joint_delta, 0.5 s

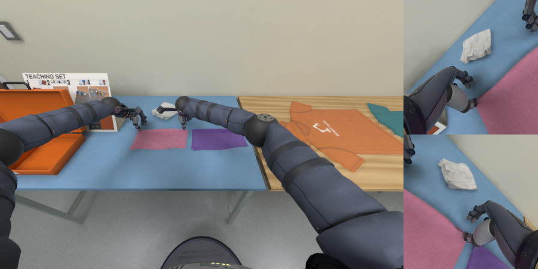R joints 81 -3 -92 49 54 -60 58, 698 67 27, -2 0 -100, 100 8 -2, 30, tips 15 24 124, 24 69 126, 6 70 126, -10 40 65, -22 39 59. L joints 89 43 -107 67 85 -39 19, 705 304 27, -1 0 -100, -98 18 1, 31, tips 15 -24 124, 24 -70 125, 6 -70 125, -10 -40 64, -21 -40 58. Torso joints 619. Base. Head -3 46. Camera 131 -4 532, 70 -4 -72, -5 -100 0

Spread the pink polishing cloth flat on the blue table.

R549624495711481473552506t500497500i500503500m500503500r500500500l500500501 L522527527545543487397505t500502500i500497500m500497500r500500502l500500501 B500500500
